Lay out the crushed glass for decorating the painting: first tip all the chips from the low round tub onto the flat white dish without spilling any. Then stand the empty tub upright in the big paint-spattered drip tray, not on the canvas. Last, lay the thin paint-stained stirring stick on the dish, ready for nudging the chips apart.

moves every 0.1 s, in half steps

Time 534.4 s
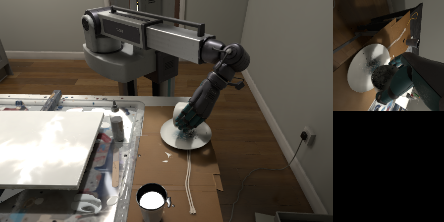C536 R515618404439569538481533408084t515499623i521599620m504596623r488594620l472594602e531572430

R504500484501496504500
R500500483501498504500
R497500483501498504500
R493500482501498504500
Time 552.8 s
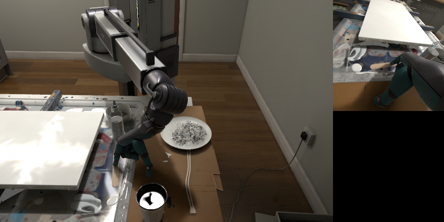C536 R474633363500592460413519545066t515490622i516604619m506536587r491532579l482532571e490581397

hold
R496502499500500497500i498499500
R490502499
R486502500
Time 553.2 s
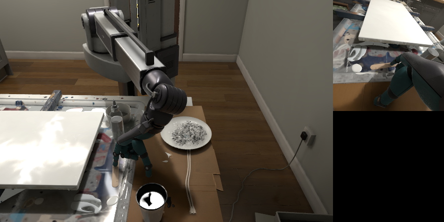C536 R473633363500592461413519545065t515490622i515603618m506536587r491532579l482532571e490581397

R483502500
R480502500
R477502500
R482502498i500501500
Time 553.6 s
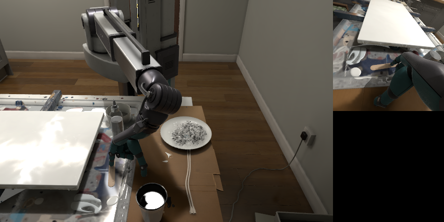C536 R470632363500592461413519545065t515490622i515602619m506536587r491532579l482532571e486581397

R487502498
R492496500i501501499
R496490501t500502500i501499500
R496484501499502501500t500506500i500496502
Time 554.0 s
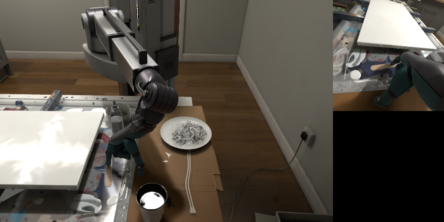C536 R469632363500592461413519545065t515490622i515603618m506536587r491532579l482532571e485580397

R493482504500504503500t500509500i500493503
R490488504500506506500t500510500i500491503
R487498507500508508500t500509499i500492502
R487502507499508510500t500510493i500492498
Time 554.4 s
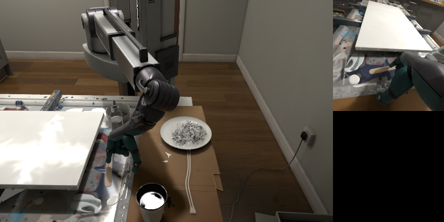C536 R467630364494592461414516548048t515502622i515593621m506536587r491532579l482532571e486580397

R487504507499508510500t500511487i499491491
R486504508500508508500t500509487i500490486
R486504508500510508500i501491486
R487504507499510510500t501506495i501497493
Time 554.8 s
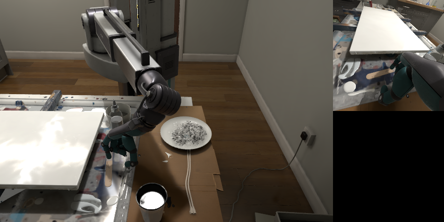C536 R464630366485591461416510554030t515514608i515580609m506536587r491532579l482532571e487582397

R487504507499508510500t500502499i500500499
R486504506500508508500t500504499i500497500m500499498r500499498l501500499
R486504506500510508500t500501499i500499498m500500499r500500499l500501500
R487504507500508508500t501501500i500499500
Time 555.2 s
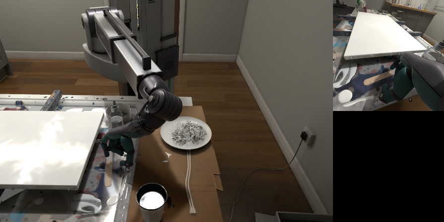C536 R461631368476589461420504559024t515518606i516578606m506536586r492531578l482532570e488585396

R487504507500508508500t501504500i501497499m500499499r500500498l501500499
R489502506499506507500t501500500i500501500m500500501r499500500l501500500
R493502504500504506500t500502499i500498499m500500499r500499499l501500500
Rt500498500i500501500m500501501r500500501l500500501
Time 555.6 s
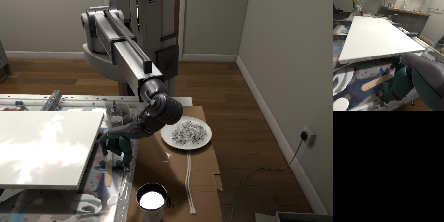C536 R459632369470587462422500563022t516520606i516578606m506536586r491531578l482532570e488588396

R497500500i500500499
hold
hold
R494504500
R489510500
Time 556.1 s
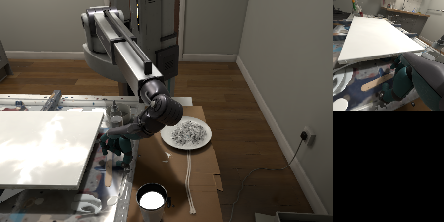C536 R459633369469587462422500563024t516518606i516578605m506536586r491531578l481532570e488588396

R487516501
R489518500
R492518500
R494516500
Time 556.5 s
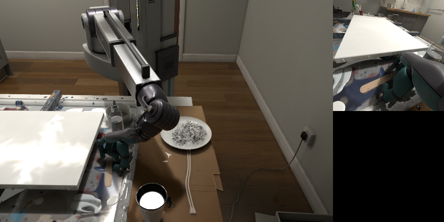C536 R457636369469587462422500563024t517518606i516578605m506536586r491531578l481532570e486592396

R497514500
R499512501
R500508500500500500500t498499500
Rt498501499i500499501
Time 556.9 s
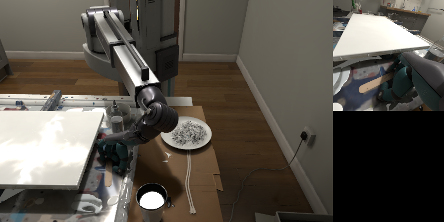C536 R456638369469587462422500563023t518519606i517577604m506536586r491531578l481532570e486593396

Rt498504498i500496501
Rt499507498i500492501
Rt500509499i501490501
Rt501510499i501489500
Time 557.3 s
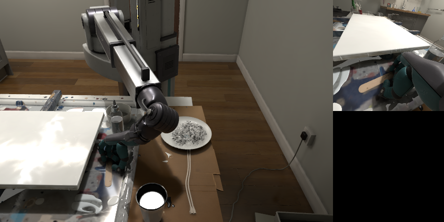C536 R457638369469587463422500563010t517528604i518568604m506536586r491531578l481532570e486593396

Rt500500499i499500500r500500499
Rt500501499i500499500m500498496r500499496l501500497
Rt500501499i500499500l502499496
R497500500500498500500m500498496r500499496
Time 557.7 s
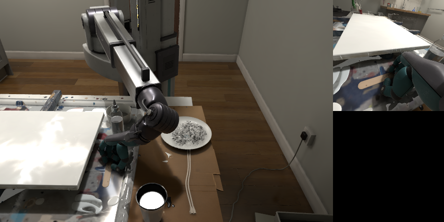C536 R457639369469587462422500563005t518531603i518565603m506535583r492531575l482531567e486594396

R497500500500484500500t500503500i500498500m500498496r500499496l502500496
R499500501499470499500t500503500i500497500m500498496r500499496l501500496
R499500501499466499500t500503500m500499496r500499496l501500496
R497500500500466500500t500503500i500497500m500499496r500499496l501500496
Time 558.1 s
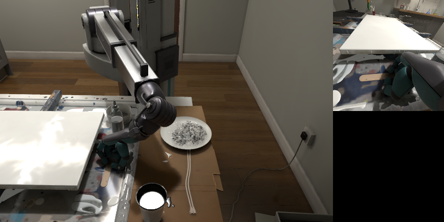C536 R457639369478587457411500545000t517533603i518563604m506533578r492529571l483531562e485593403

R497500500500478500500t500503499m500499496r500499496
Rt500503499i500497499m500500496r500499496
Rt500502500i500498500r500500497
Rt500500501i500499500m500501501r500501500l500500503
Rt500501500m500501503l500500504
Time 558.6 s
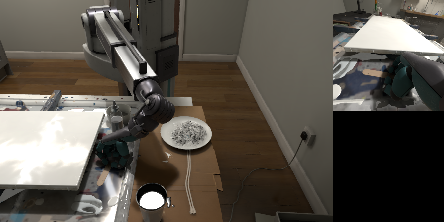C536 R457639369481587456408500539000t517534603i518562604m507533574r492529568l483531560e484593407

Rt500502499i500498499
Rm500500501l500500501
Rt500504499i500496499m500500499r500500497l501500500
Ri501496499m500500498l501500499
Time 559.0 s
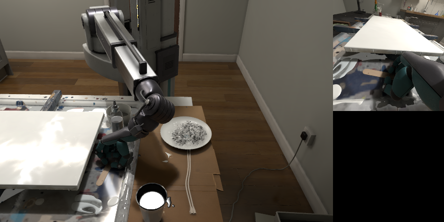C536 R457639369481587456408500539000t518535604i518562604m507533576r492530569l483531561e484593407

Rm500500497r500500496l501500498
hold
R497500500
R497496500
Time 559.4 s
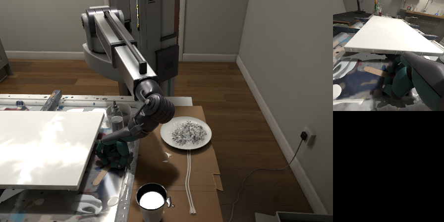C536 R457638369481588456408500539000t518535604i519561604m507533573r492529566l483531559e484593407

R497490500
R500484500l501500501
R503480500t501503499i500498499m500500502r499500501l501500502
R506478500m500500503l500500503
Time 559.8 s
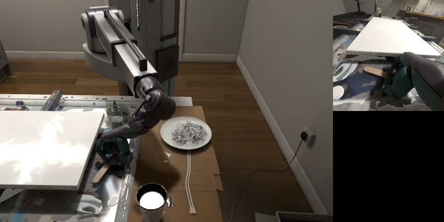C536 R458635369481588456408500539000t518535604i519561604m507533574r492529567l483531560e484591407

R511476500500498500500m500500504r499500502l500501504
R520472500500496500500
R535470502499490499500
R549472507499480499500
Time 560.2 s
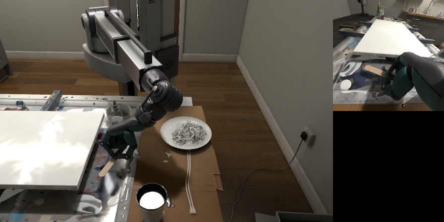C536 R464629369484587454406500534000t518535604i519561605m507533577r492530570l482531562e488586408

R558478519501474499500
R562482529501468499500
R561488539499466499500
R558494547499468499500
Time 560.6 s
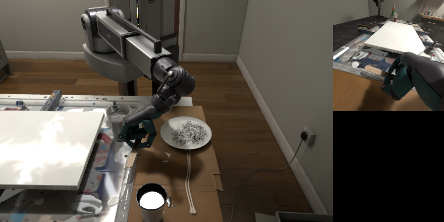C536 R479626376495587452401501511000t518535604i519561605m507533577r492530570l482531562e495582421

R553498551500470497500
R553498551500470497500
R555496550500468497500
R555492550501468499500
